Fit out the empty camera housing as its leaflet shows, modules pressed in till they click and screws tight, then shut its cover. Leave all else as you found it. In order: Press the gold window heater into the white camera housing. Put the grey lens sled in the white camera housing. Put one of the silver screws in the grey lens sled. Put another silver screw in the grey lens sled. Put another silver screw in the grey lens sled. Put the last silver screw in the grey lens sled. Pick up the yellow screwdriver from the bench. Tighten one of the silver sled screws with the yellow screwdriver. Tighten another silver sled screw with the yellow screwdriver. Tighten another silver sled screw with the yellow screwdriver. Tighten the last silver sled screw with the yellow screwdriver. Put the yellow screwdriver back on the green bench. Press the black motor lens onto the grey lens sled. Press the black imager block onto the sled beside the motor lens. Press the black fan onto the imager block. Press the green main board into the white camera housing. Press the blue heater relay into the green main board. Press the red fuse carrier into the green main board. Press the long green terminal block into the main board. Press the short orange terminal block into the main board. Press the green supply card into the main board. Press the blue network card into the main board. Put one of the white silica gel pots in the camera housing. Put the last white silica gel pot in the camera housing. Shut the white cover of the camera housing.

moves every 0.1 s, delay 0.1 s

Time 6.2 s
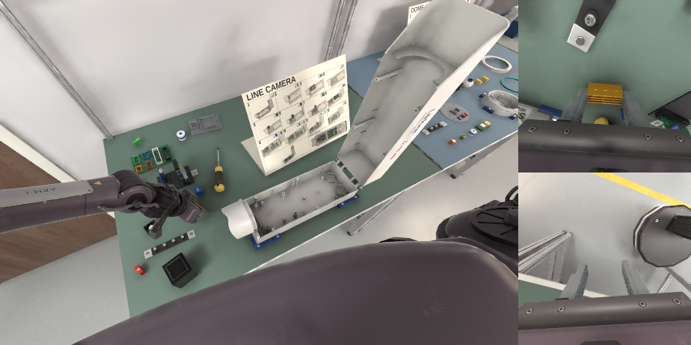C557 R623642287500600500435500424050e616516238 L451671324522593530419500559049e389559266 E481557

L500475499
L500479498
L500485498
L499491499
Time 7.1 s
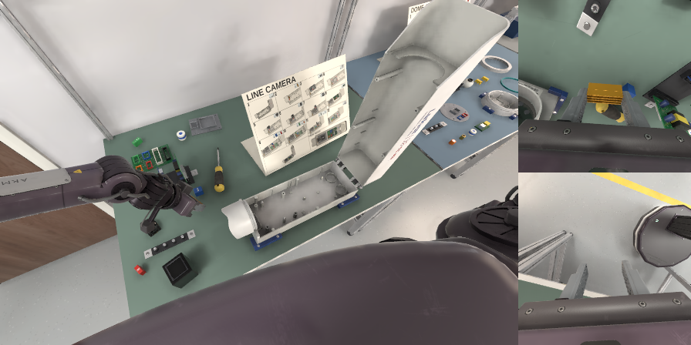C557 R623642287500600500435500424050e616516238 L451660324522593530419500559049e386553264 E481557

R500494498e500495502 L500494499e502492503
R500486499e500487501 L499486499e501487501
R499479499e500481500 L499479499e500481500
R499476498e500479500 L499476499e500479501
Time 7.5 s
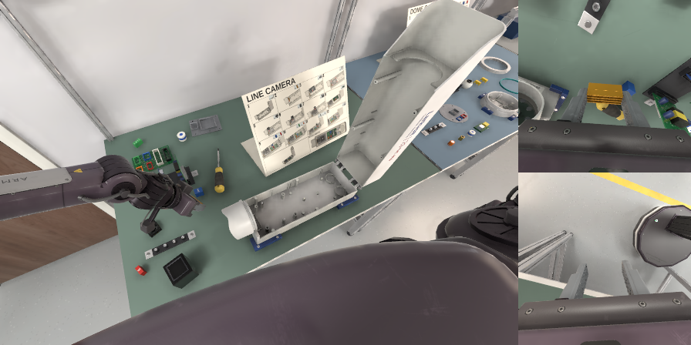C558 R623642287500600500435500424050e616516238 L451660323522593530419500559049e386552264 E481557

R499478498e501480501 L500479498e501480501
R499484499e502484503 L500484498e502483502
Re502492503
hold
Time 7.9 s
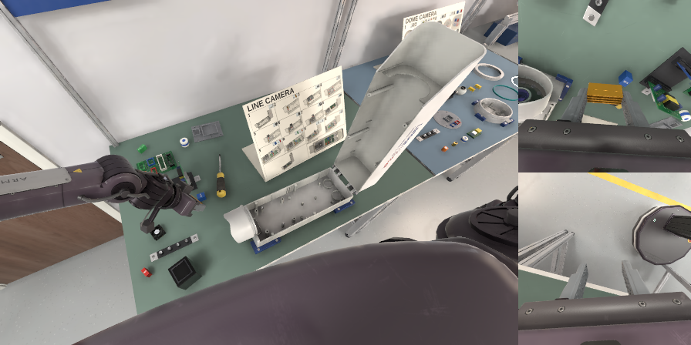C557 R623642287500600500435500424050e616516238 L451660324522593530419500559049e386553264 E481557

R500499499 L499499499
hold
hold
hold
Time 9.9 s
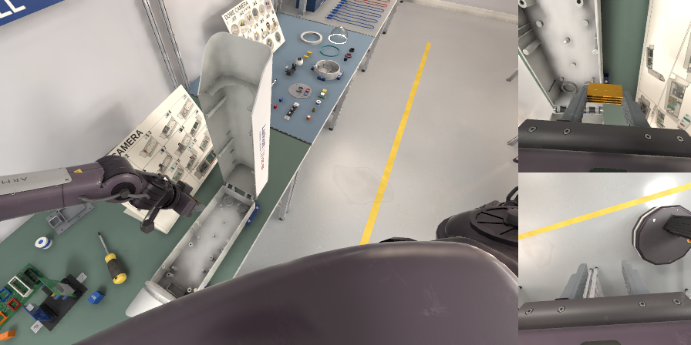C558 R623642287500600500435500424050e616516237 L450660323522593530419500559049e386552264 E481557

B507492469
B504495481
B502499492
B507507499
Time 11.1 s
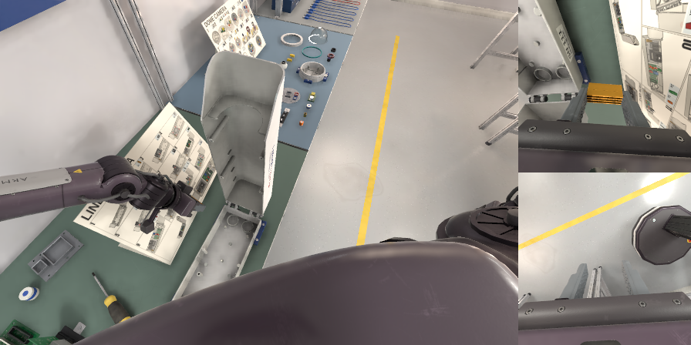C558 R625641286501600499435500424050e620516236 L453660322523593530419501559049e390552262 E481557

hold
hold
hold
hold
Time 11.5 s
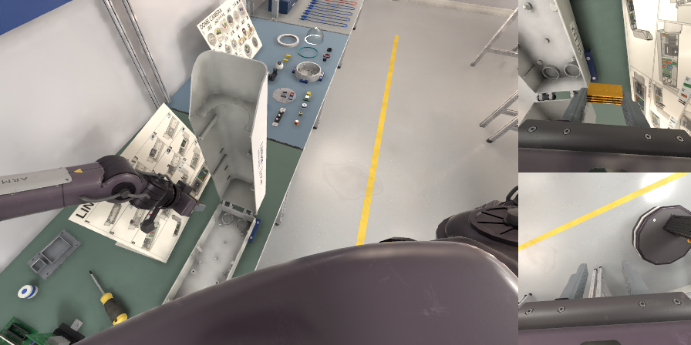C557 R622643288500600500434500424050e615516239 L450659324522593530419500559049e384553265 E481557

hold
R503500496
hold
L500499499 E507501
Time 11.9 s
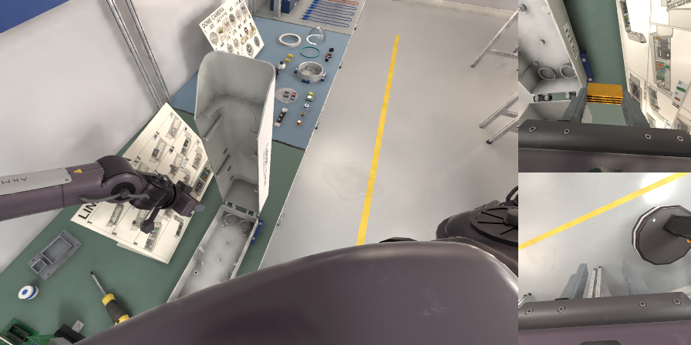C557 R623642287500600499435500424050e617516238 L451660323522593530419500559049e387552264 E481557

R498499500 E530506
E562514
L498500499 E593522
E611526
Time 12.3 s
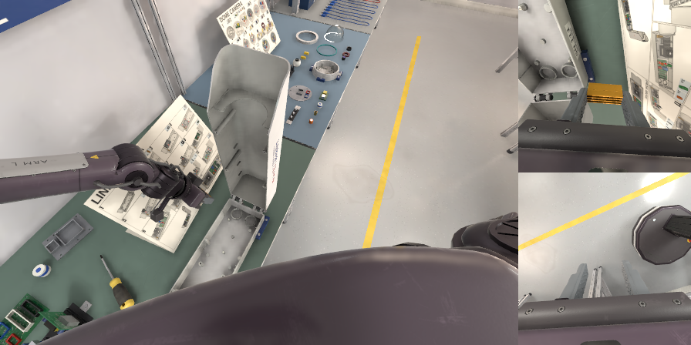C559 R628642274500600500426500432050e616515225 L461659329525593527427500568049e390552277 E487558

E611526
E592521
E559513
hold
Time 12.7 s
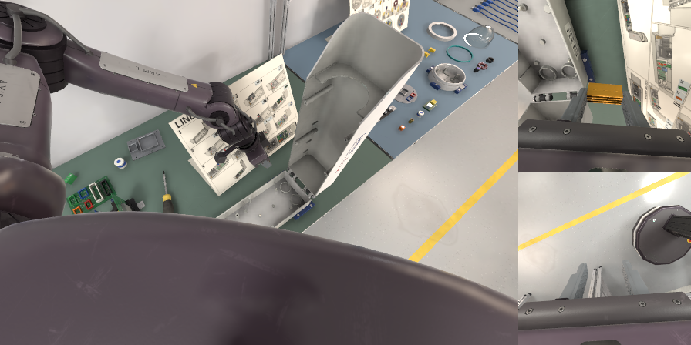C565 R633640213500600500404500473050e601514175 L509657338535593513465500594049e423550323 E514565

hold
hold
hold
hold
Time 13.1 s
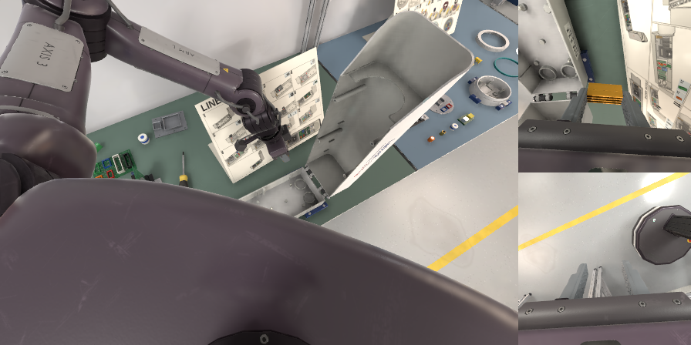C566 R630639200500600500402500483050e594513165 L520657336536593509475500597049e432550331 E520566

hold
L492497489500512500500
L485495479500525500500e483498496
L480494474500532500500e480497495
Re501501500 L478494471500535500500e483498495
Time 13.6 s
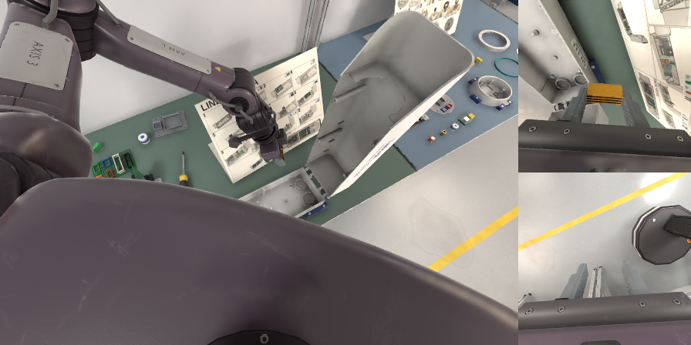C566 R630639200500600500402500483050e594513165 L516656330537593500500500600049e428549330 E520566

L478493470500536500500e487499496
L478493470499536500500e492493499
L478492471499536500500
L478493471500537500500e499494500
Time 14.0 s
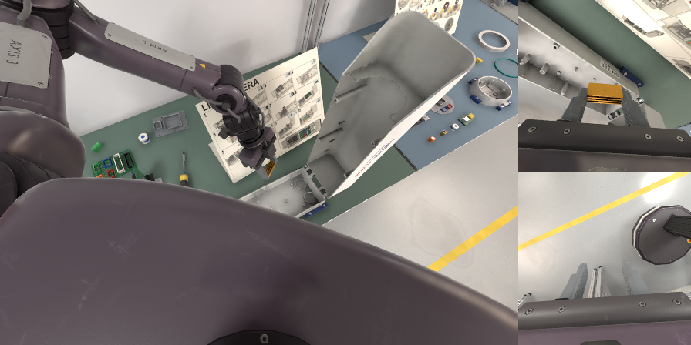C566 R631639200500600500402500483050e595513165 L507653318532593480553500585049e422547328 E520566

L477493471500537500500e500497501
L476493471500536500500e506491502
L475494472500536500500e511489503
L475494473500537501500e509497504
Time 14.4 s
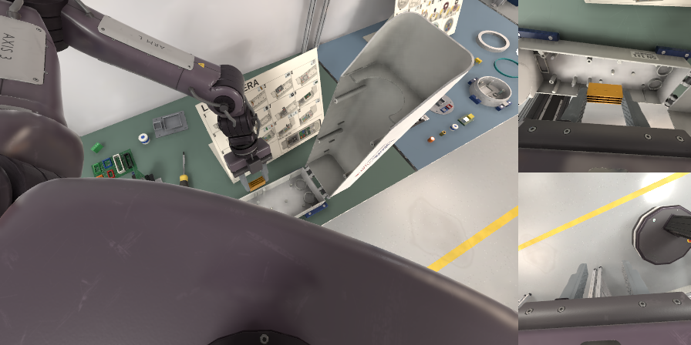C566 R631640200500600500402500483050e595513165 L496650305516593466590500543049e422544328 E520566

L476492474500537500500
L476493473500536500500
L475493474500536500500
L475493474500536500500
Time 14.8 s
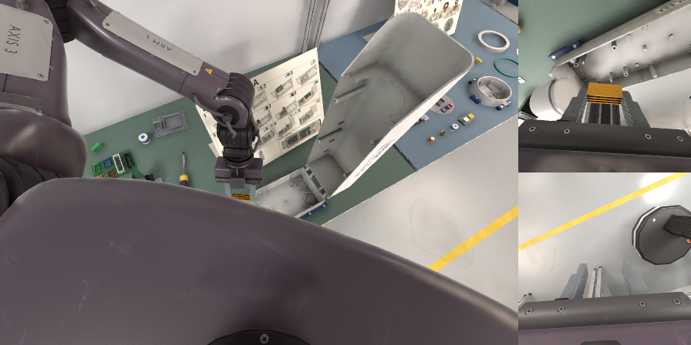C566 R631640200500600500402500483050e595514165 L486647293495593463599500488049e427541329 E520566

L475493475500536500500
L476494476500536500500e530490503
L476494476500536500500
L477495477500535501500
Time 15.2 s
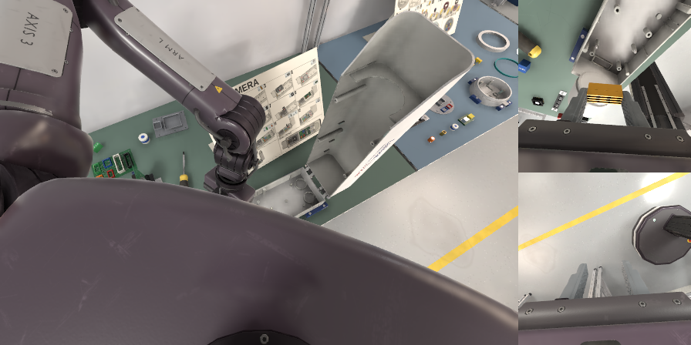C566 R631639200500600500402500483050e595513165 L475644283477593471577500436049e437537331 E520566

L482505481500528500500
L487517487500520500500e526520502
L492524493500511500500e512532502
L496526498e503531501
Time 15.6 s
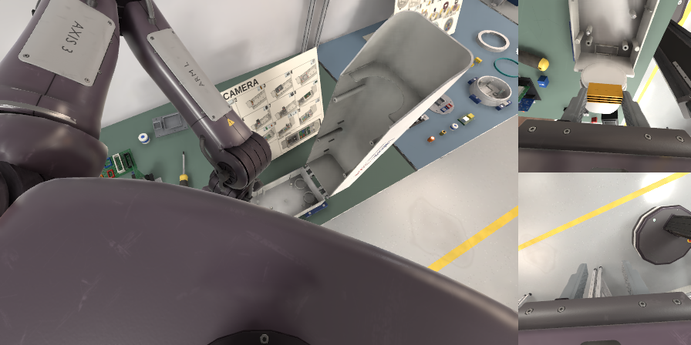C566 R630640200500600500402500483050e594513166 L468648276467593482547500412049e450540333 E520566

L498527500e499527500
L499527500e496528499
L499527499e499527497
L499527499
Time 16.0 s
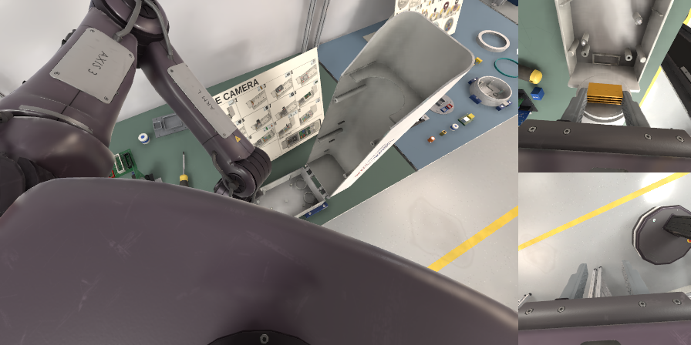C566 R630639200500600500402500483050e595513165 L468661275466593483546500411049e451554332 E520566

L500527500e499523496
L500527500e494528494
L499524500e491526494
L498519500e491521494
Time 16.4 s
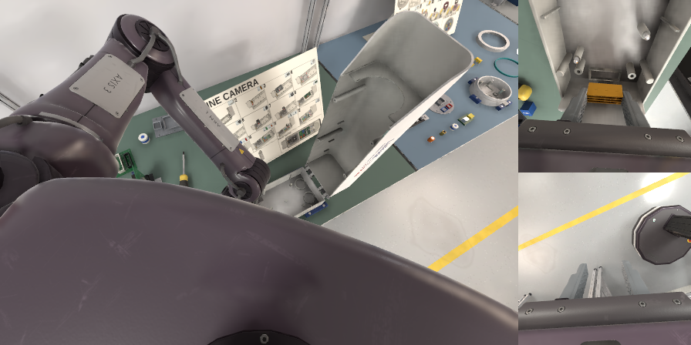C566 R630639200500600500402500483050e594513166 L468673275466593483546500411049e449565330 E520566

L499510499e494513496
L499503499e498504499
hold
hold
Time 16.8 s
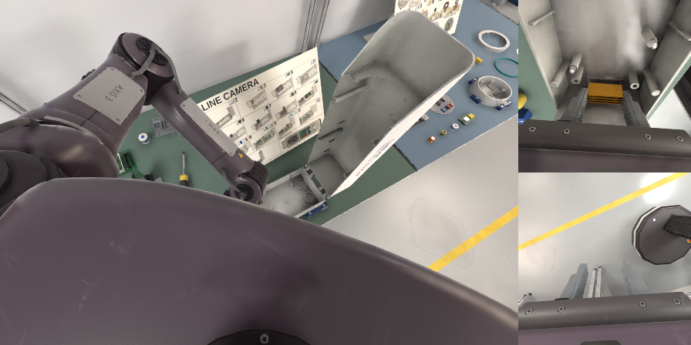C566 R631639200500600500402500483050e595513165 L468677275467593483546500411049e447571329 E520566

L498501499
L497503499
L497504499
L498504499
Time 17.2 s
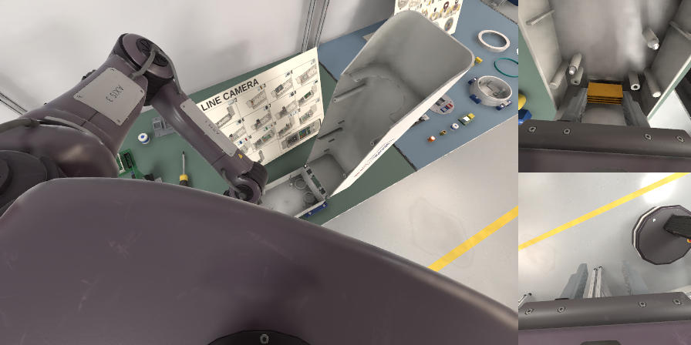C566 R630639200500600500402500483050e594513165 L468678275467593483546500411049e447571329 E520566

L499504499
L500504500
L499503500
hold
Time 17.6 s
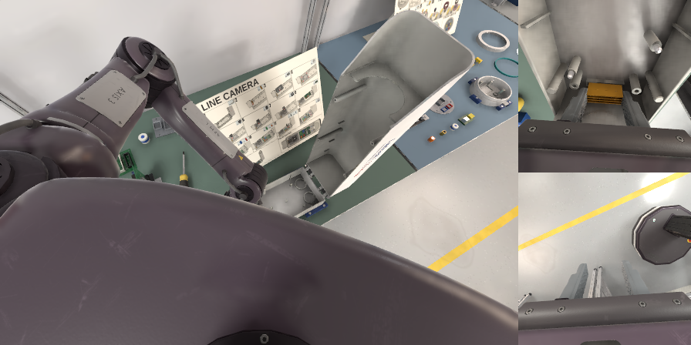C566 R630639200500600500402500483050e594513166 L468680275467593483546500411049e447572328 E520566

hold
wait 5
L498501500
L498503500e495505498
L499504499e493509496
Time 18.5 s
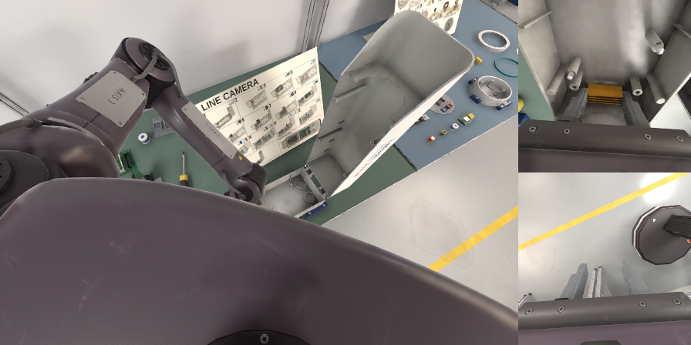C566 R630639200500600500402500483050e594513165 L468680275467593483546500411049e447573328 E520566

L499504499e494508497
L498506499
L498507499
hold
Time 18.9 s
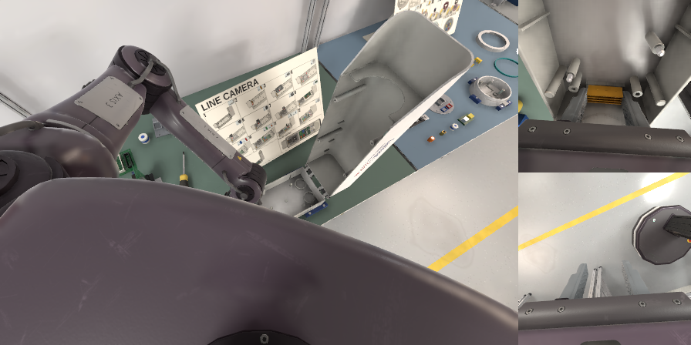C566 R630640200500600500402500483050e594513166 L468681276467593483546500411049e444575327 E520566

hold
L498505499
L498504499
L498502499
L498501499
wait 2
L498501499500500500510
L498501499500500500506
hold
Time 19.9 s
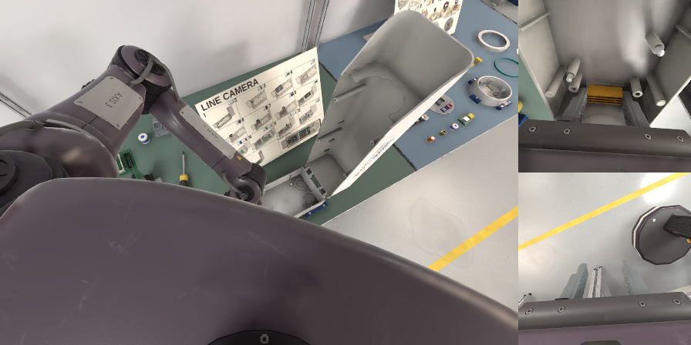C566 R630639200500600500402500483050e594513166 L468681275467593483546500411049e444575327 E520566

hold
hold
hold
L500495500
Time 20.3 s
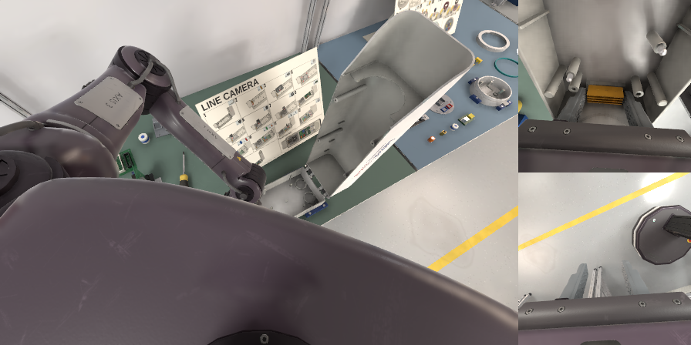C566 R630639200500600500402500483050e594513165 L467681275467593483546500411055e444575327 E520566

L499486500
L499474499
L499464499
L499458500e500471509
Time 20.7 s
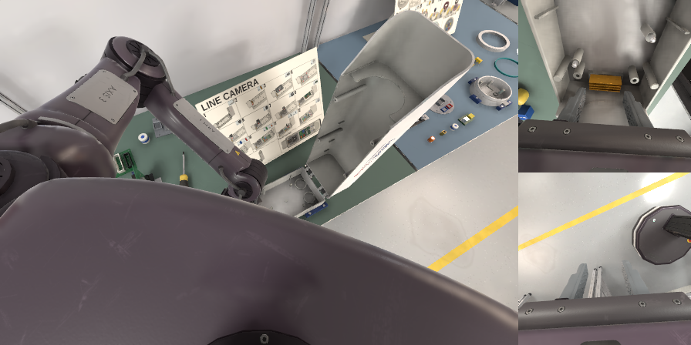C566 R630639200500600500402500483050e594513165 L468673275467593483546500411055e443572328 E520566

L498454500e506461510
L498453499500500500500e509455508
L499453499e506456505
Re501502500 L496456503501494501500e495453502
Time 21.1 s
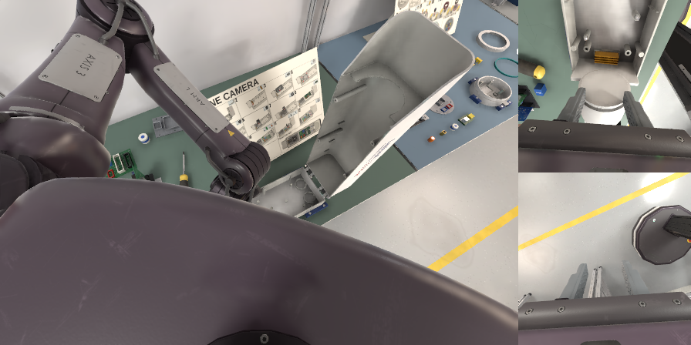C566 R630639200500600500402500483050e595513165 L468652275467593483546500411055e444556332 E520566

L491460509503483502500e474455498
L486468519504473502505
L480481531505468502500
L476491540506465503512
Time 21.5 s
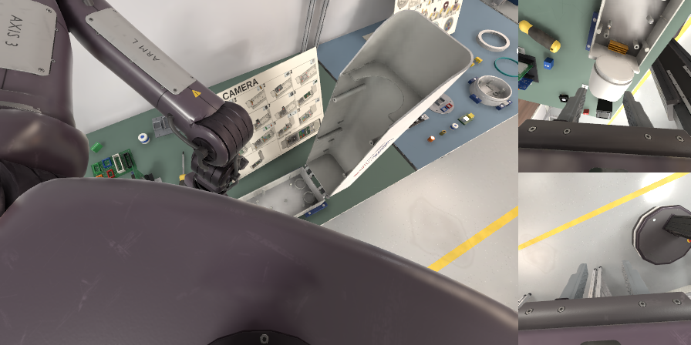C566 R630639200500600500402500483050e594513165 L463636282471593479570506429055e431538331 E520566

L474497546506464503500
L473499549506465503509
L472500550507465503500
L472500549507465503506
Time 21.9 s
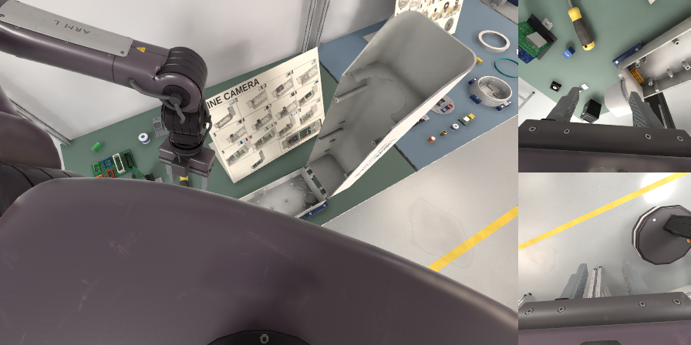C566 R631639200500600500402500483050e595514165 L453635303481595474596513477074e404536317 E520566

L472500550506464503500e478503479
L472500551506464504504
L472500551507465504500
L472501551507465503500
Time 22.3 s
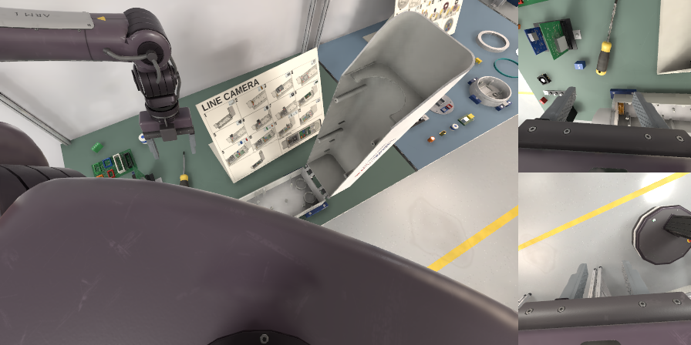C566 R631639200500600500402500483050e595514165 L441635326491596474593518533084e392539307 E520566

L472500551507465503500
L472500552507465503500
L472500552507465504500
L472500552507465504500e509496510
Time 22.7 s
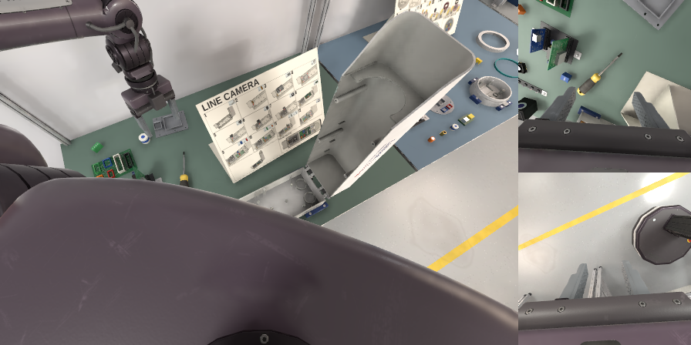C566 R631639200500600500402500483050e595514165 L428636349499598481560516578084e391540305 E520566

L473500553508465503500e512497513
L473506550507465503500e514501515
L475519546507466503500
L480533538506470503500
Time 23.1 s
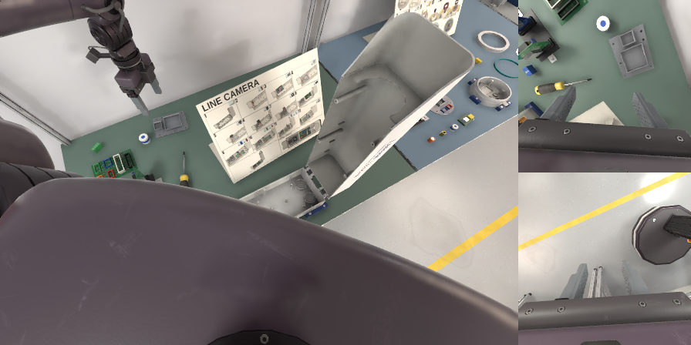C566 R631640200500600500402500483050e595514165 L416638371502600491510509599084e395540311 E520566

L487546526505476503500
L492553516505482502500
L496552511504486501500
L498543506503490501500
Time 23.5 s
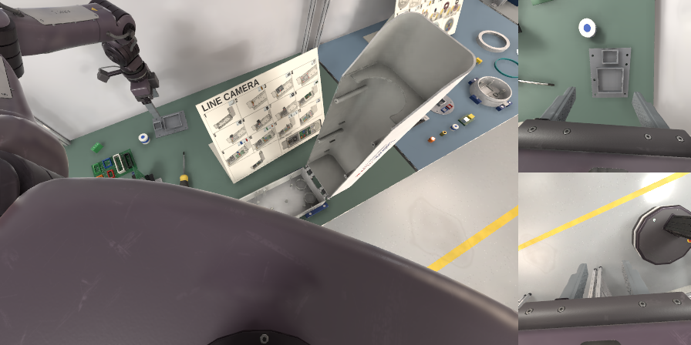C566 R631639200500600500402500483050e595514165 L410658382501600498475502597084e404549318 E520566

L501530502502495501500
L502518500
L502507499
hold
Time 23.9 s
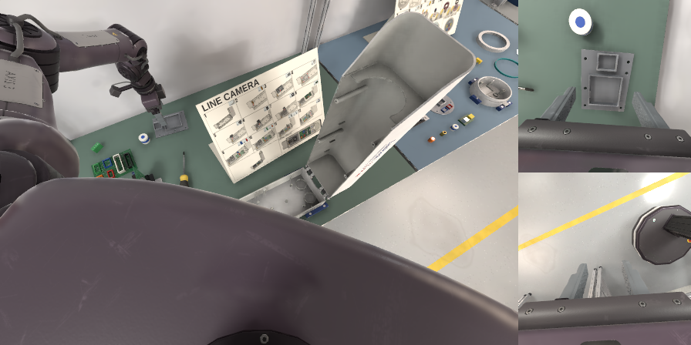C566 R631639199500600500402500483050e595514165 L409670384500600500468500595084e410558321 E520566

hold
L500500499
L500505500
L499515500
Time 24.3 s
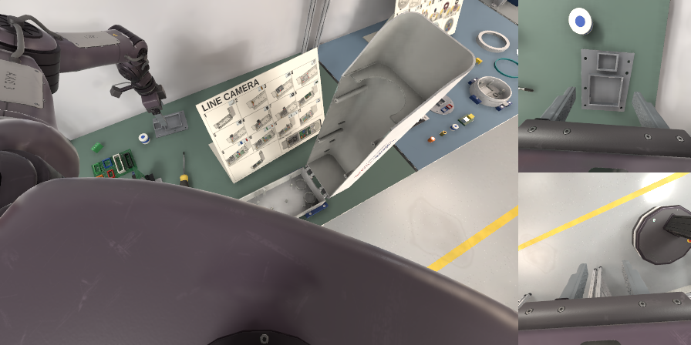C566 R631639200500600500402500483050e595514165 L410671384500600500468500595084e410558321 E520566

L499521500500499500500
L499523499
L499521499
L499517499
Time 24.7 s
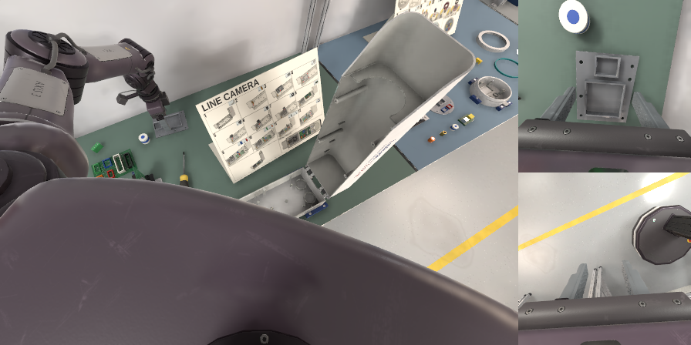C566 R631639200500600500402500483050e595514165 L409680384500600500467500594084e415565322 E520566

L500511499500500500472
L500504499
hold
hold
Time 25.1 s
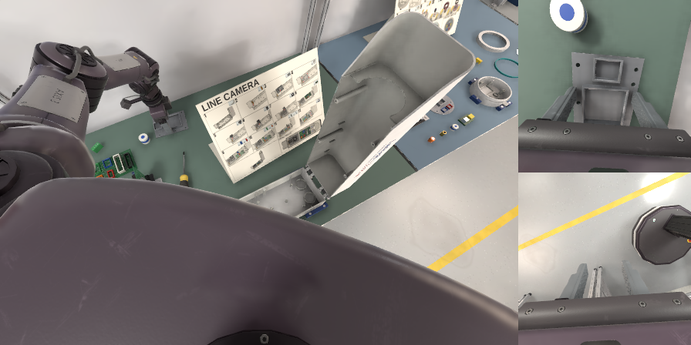C566 R631639199500600500402500483050e595514165 L409684384500600500467500594074e419570322 E520566

hold
hold
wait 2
L500499499501500500490
L500498499
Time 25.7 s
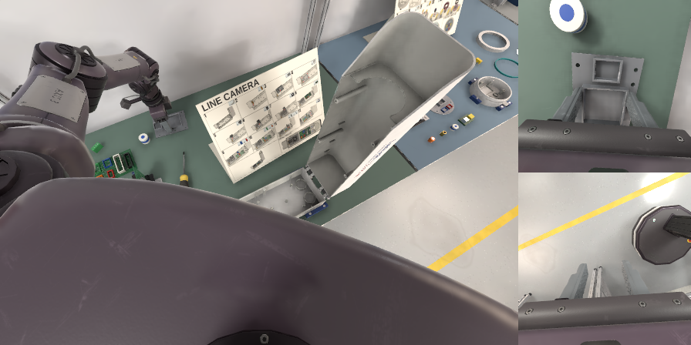C566 R631639199500600500402500483050e595514165 L409684384500600500467500594064e419570322 E520566

L500490499
L499479499
L499466498
L500456498
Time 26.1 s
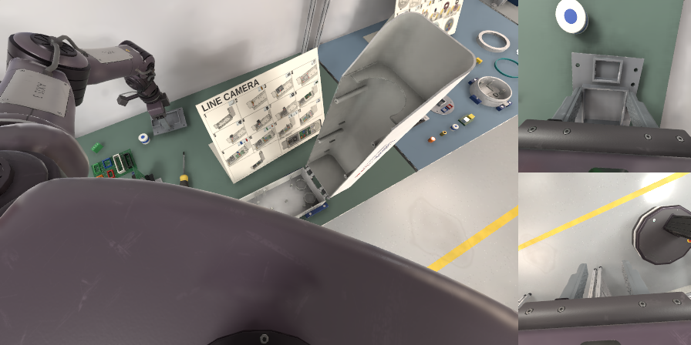C566 R631639199500600500402500483050e595514165 L409678384500600500467499594064e415566322 E520566

L500452498
L500454498
L500464499
L501476499
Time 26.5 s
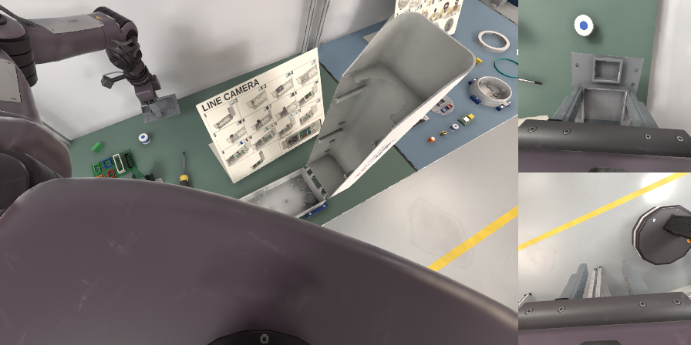C566 R631639200500600500402500483050e595514165 L409658384500600501467499594064e405553318 E520566

L501488499
hold
L499499499
hold
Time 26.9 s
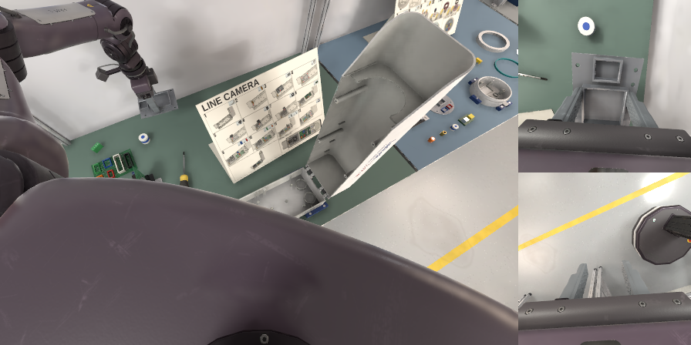C566 R631639200500600500402500483050e595514165 L409654384500600500467500594064e403550317 E520566

hold
hold
L501498498
hold
hold
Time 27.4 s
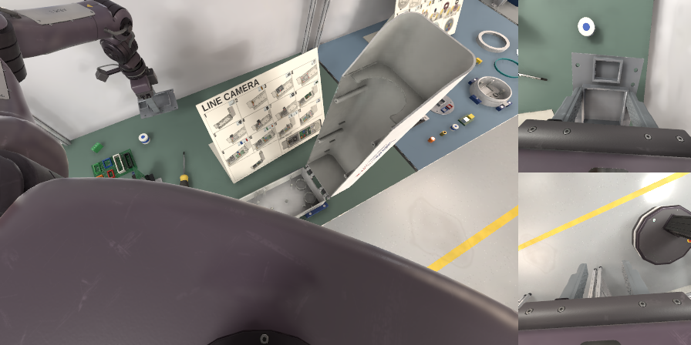C566 R631639199500600500402500483050e595514165 L409654384500600500467500594064e403550317 E520566

hold
B497499502
B488494509
B475488517
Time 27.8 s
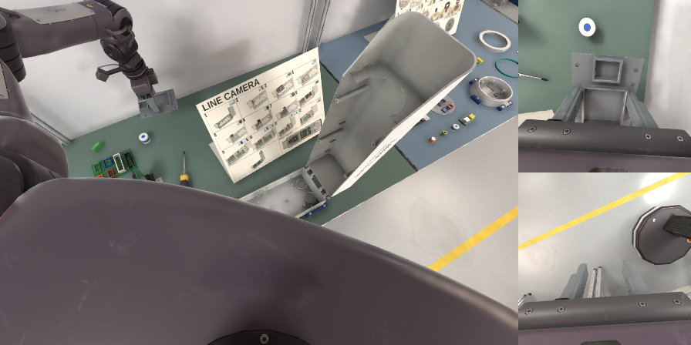C566 R631639199500600499402500483050e595514164 L409654383500600500467500594064e403550317 E520566

B463482525
B454477531
B449474534
B448474534
